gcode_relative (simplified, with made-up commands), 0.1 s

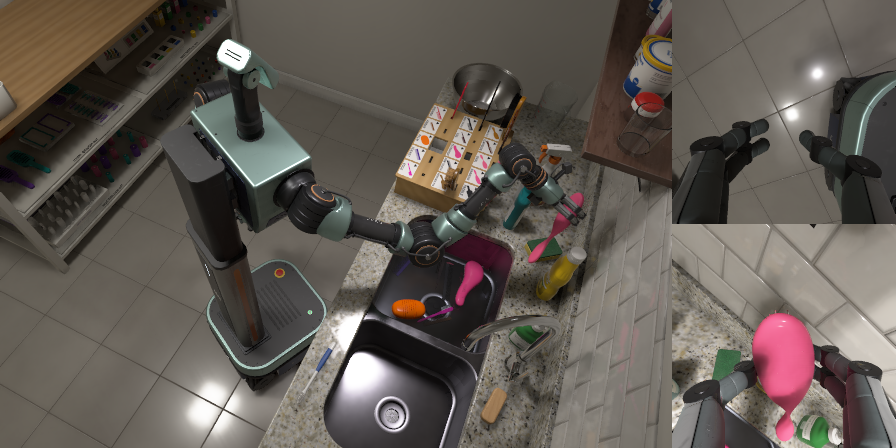R 626 -627 1198, 47 -65 -60, -41 -76 51, 38, tips 0 -27 145, 12 27 146, -12 28 146. L 133 351 386, 7 14 -99, -3 -99 -14, 32, tips 0 25 145, 12 -24 147, -12 -23 146. Base. Camera -317 -788 2193, 36 42 -84, 79 -61 4

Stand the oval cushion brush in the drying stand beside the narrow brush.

T1 G91 G1 X-0.6 Y0.7 Z0.7 A0.0 B0.0 C0.0 S22.9
T2 G91 G1 X0.0 Y0.0 Z0.0 A0.0 B0.0 C0.0 S32.4
M100 (base) -8.0 5.2 2.7
